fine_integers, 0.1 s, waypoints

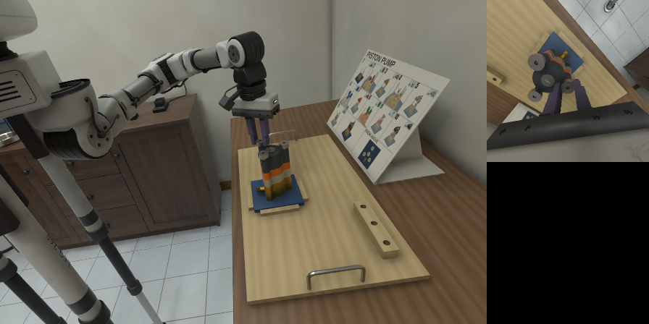R 632 -80 177, 1 0 -100, -56 83 0, 24. Base. Camera 377 -665 504, 27 81 -52, 90 -41 -17
63161,-8036,17657,-9120,29996,3,2361,0,0,0

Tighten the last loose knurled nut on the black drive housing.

63147,-8098,17658,-8943,30048,-15,22,60,-23,-3
